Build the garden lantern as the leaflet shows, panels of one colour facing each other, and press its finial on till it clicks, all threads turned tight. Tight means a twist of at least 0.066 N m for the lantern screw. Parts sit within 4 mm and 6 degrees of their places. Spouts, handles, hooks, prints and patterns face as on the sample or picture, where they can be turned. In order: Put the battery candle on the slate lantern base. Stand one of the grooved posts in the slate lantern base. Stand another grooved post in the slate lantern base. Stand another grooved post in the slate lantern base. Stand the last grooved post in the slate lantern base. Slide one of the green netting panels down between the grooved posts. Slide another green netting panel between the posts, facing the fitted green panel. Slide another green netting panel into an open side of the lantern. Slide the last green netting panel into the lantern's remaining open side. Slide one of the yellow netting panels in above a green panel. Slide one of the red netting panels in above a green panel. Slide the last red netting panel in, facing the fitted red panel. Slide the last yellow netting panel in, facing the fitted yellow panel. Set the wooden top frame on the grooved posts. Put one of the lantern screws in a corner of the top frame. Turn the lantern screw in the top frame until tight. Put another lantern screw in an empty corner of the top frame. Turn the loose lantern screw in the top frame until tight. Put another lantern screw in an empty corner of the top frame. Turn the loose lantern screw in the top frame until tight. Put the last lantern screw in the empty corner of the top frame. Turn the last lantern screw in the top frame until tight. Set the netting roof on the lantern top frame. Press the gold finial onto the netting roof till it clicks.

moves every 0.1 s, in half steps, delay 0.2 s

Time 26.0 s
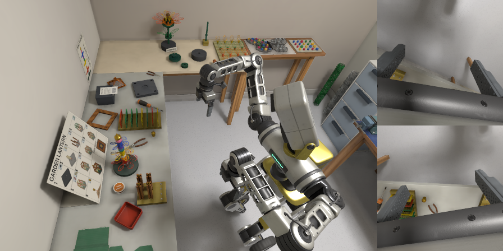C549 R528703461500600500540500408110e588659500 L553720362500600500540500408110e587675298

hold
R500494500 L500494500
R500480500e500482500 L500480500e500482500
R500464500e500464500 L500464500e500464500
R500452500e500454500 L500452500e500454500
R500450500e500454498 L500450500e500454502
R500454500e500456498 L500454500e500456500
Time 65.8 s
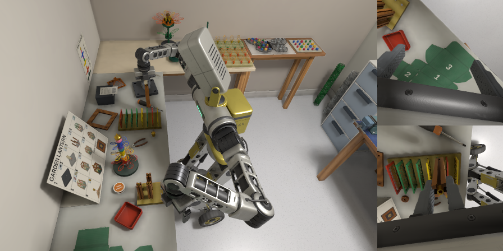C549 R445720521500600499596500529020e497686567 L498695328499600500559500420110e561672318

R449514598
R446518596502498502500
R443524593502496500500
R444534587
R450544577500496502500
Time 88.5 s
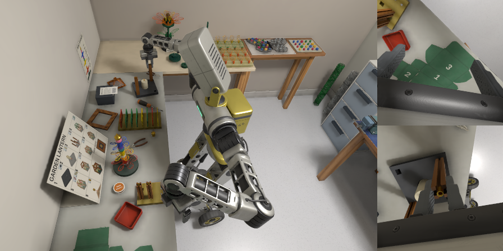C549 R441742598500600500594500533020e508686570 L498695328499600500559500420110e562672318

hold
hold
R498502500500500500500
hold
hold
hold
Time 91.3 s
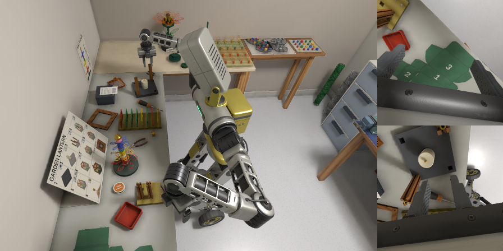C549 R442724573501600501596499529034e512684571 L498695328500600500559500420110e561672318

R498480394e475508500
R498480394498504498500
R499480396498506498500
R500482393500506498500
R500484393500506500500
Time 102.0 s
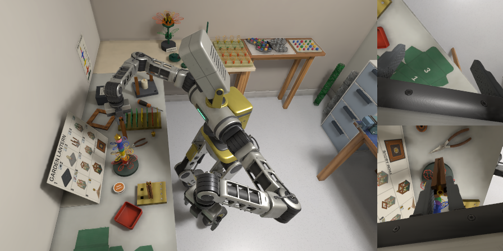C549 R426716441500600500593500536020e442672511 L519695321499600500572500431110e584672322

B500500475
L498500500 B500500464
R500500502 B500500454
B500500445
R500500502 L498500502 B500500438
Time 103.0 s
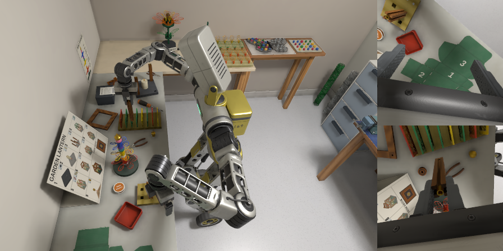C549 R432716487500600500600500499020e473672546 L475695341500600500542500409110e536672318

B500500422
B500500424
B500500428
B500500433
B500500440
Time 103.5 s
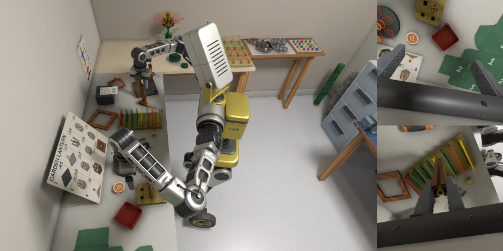C549 R447716516500600500596500473020e504672564 L449695364500600500517500401110e499672327

B500500448
B500500456
R498500498 B500500465
L500500498 B500500476
B500500487
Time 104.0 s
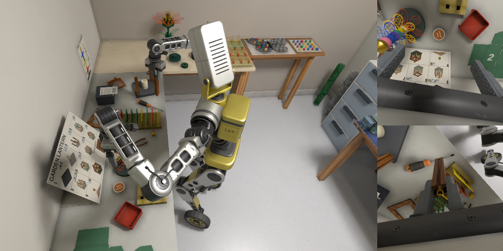C549 R464716536500600500588500453020e527672570 L434695387500600500496500400110e477672339

R500498498 L501500496 B504500496
L502500498 B515500501
B530500502
B543500501
B549500501
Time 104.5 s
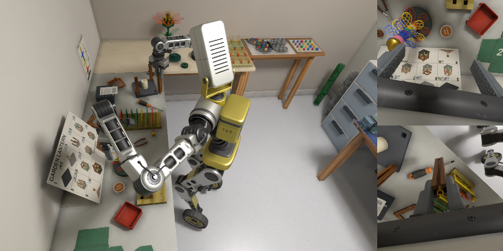C549 R462716539499600500587501451020e523672572 L430694390499600501494501400110e470672342

R498502500 B545500501
B532500500
B515500500
B502500508
B498500525
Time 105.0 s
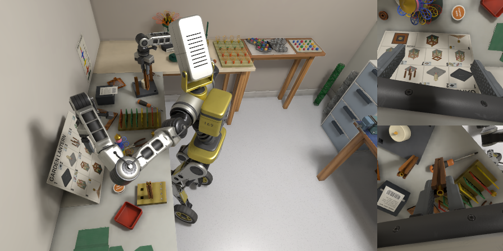C549 R441717548500600500587500451020e505672580 L409695399500600500494500400110e452672350

R500498498 L502500498 B498500542
B500500552
L500500498 B500500551
B501500540
B501500522
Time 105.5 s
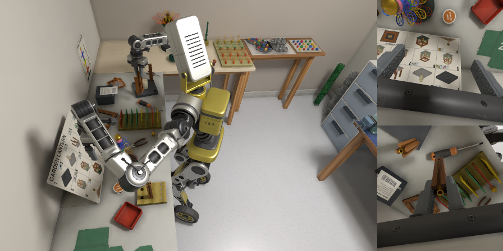C549 R430716536500600500593500463020e487672575 L418695384500600500507500400110e469672340

hold
R500500502 L498500502
hold
hold
L500500500
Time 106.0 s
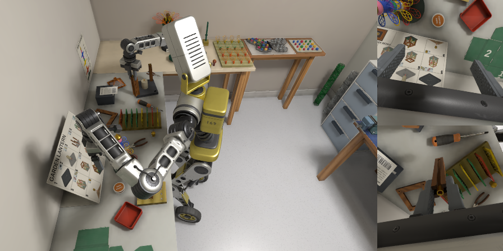C549 R426716530500600500595500468020e483672574 L422695378500600500513500401110e473672338

hold
hold
R484502510500496500500
R467506524500490500500
R450512540500484500500
R438514553500480500500
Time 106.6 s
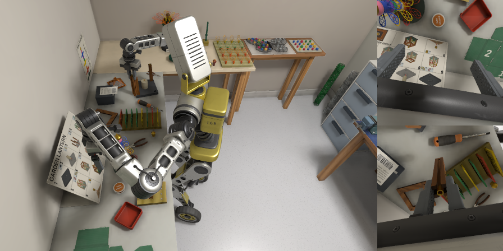C549 R421717534500600500596500473020e481672573 L422695378500600500513500401110e473672338

R435516566500476500500
R441516575500472502500
R453518583500470502500
R463518589500470502500e492506494
R478520593500470502500e500502500
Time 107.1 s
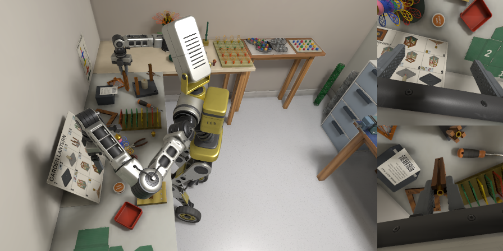C549 R407721551500600499600500495020e476676570 L422695378500600500513500401110e473672338

R493520596502470502500
R510524596502470502500
R521526594500472500500
R530530585500476500500
R533534574500480500500
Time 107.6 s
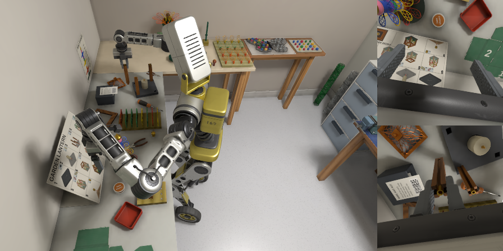C549 R406727576500600500598500522020e478679572 L422695378500600500513500401110e473672338

R529536553500486500500
R517532531500492500500
R509520512502496500500
hold
R500500500
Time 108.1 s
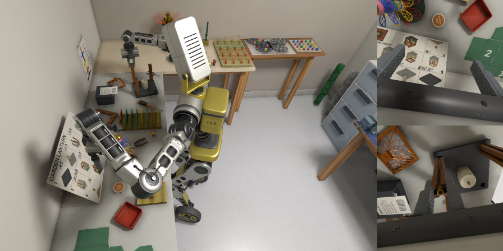C549 R412735589500600500594500534020e483683576 L422695378500600500513500401110e473672338

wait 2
R500504498
R499508496
R499510496
R500510498
R500510500
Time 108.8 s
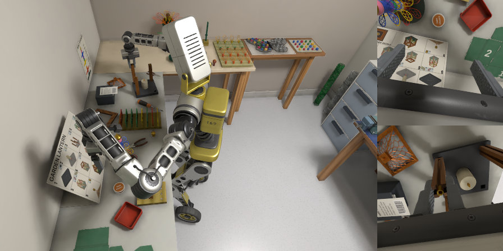C549 R412737588500600500594500533020e483683576 L422695378500600500513500401110e473672338

R500510500
R500510500
R500512500
R500516500
R500518500
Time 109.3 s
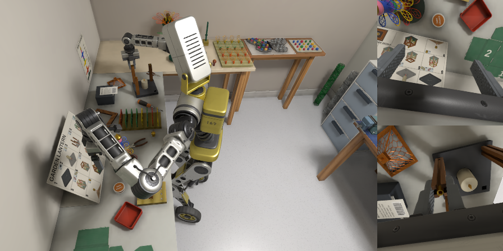C549 R412739588500600500594500533020e483684576 L422695378500600500513500401110e473672338

R500520500
R500522500
R500526500
R500528500
R500528500
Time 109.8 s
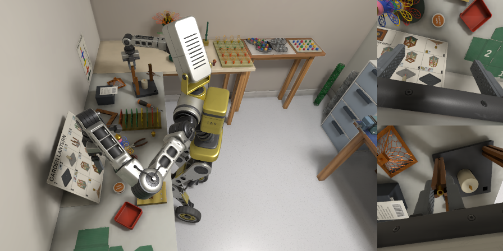C549 R412740588500600501594500533020e483685576 L423695378499600500513501401110e473672338

R500526500
R500530500e500504502
R500534500
R500538502
R500542502
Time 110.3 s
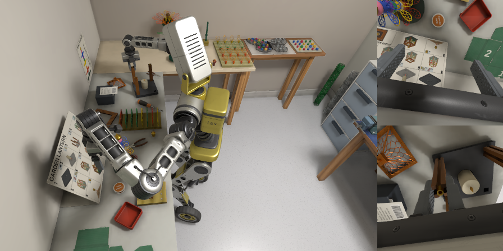C549 R412741588500600500594500533020e483685576 L423695378499600501513501401110e473672338

hold
hold
R500532500
R500522500
R500512500
R502504500
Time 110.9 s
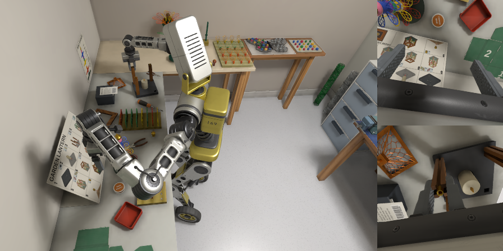C549 R412742588500600501594500533020e483685576 L423695378499600501513501401110e473672338

R502502500
hold
hold
hold
R502502500498500498514
hold
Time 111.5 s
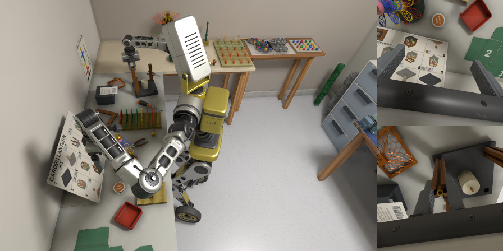C549 R412742588500600501594500533020e484685576 L422695378500600500513500401110e473672338

hold
hold
hold
hold
R500478500
R499454496500498500500
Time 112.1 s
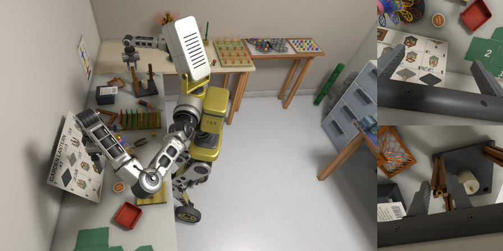C549 R412741588501600500594500533034e483685576 L422695378500600500513500401110e473672338

R501438477500494500500
R503434452500490500500
R507446424500486500500e509472504
R509464404500482500500
R508476393500482500500
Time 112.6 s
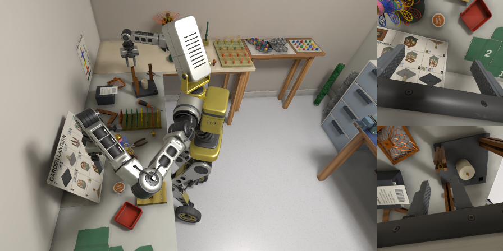C549 R413727578500600500592500540034e485679577 L422695378500600500513500401110e473672338

R508482391500480500500
R508484391500480500500
R510484391500480500500e482486486
R508486391498480500500e475482479
R508488391498480498500
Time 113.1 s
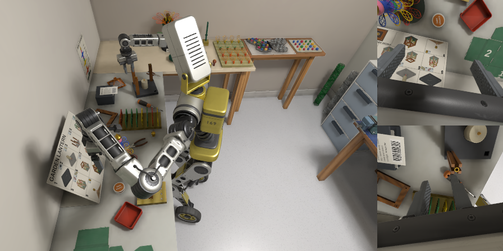C549 R416722549500600501583500556034e483676575 L422695378500600500513500401110e473672338

R508490391500480498500
R508488391500480500500
R510490391500480500500
R510490391500480500500e459484454
R508490391498478500500e457482448
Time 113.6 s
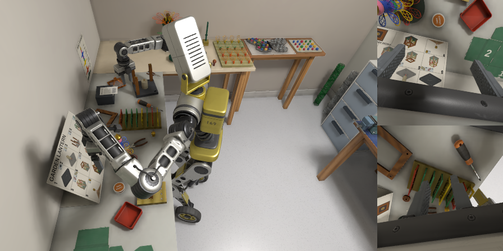C549 R419718517500600501569499572034e473673566 L422695378500600500513500401110e473672338

R508488391498478500500
R508490393500480500500
R508490400500482500500
R506492419500486500500
R505494441498490500500
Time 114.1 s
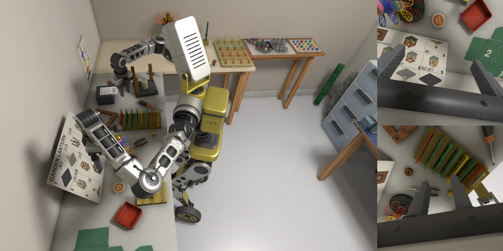C549 R421716491500600501556500583034e461670550 L422695378500600500513500401110e473672338

R503496469498494500500
hold
hold
hold
hold
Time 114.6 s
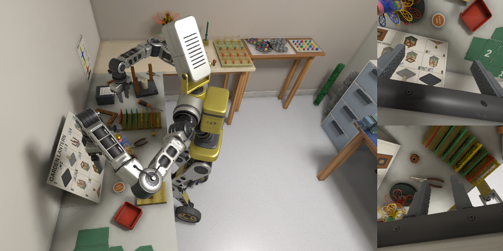C549 R421715483499600500552500586034e458669544 L422695378500600500513500401110e473672338

B500500499
B500500489
B500500471
L498500502 B500500456
R501500504 B500500452
R500500502 B500500460
